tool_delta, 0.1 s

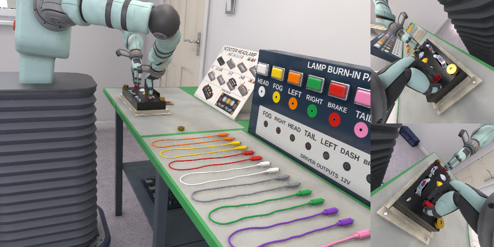R -125 313 1271, 0 100 0, -33 0 94, 19, tips 13 24 104, 18 56 106, 3 55 105. L -212 304 1486, 1 100 -1, -38 1 93, 20, tips 13 -23 104, 18 -55 105, 4 -55 105. Base. Camera 381, 2 31 95, 100 -7 0

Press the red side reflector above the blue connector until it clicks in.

R500499492500500500501t500500500i500500500m500500500 L501501503498501500512t500500500i502487502m500488505 B500500500
